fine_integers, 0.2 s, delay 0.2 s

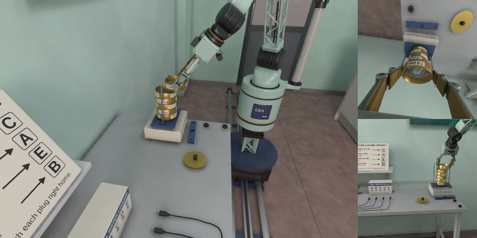R 570 -506 300, 0 -60 -80, 100 0 0, 105. Base. Camera 1485 -329 701, -82 -16 -55, -19 98 0
57019,-50637,29981,18532,18545,-6107,10481,0,0,0

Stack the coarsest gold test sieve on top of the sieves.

57092,-51973,29973,18495,18490,-6186,9201,-17,-11,0
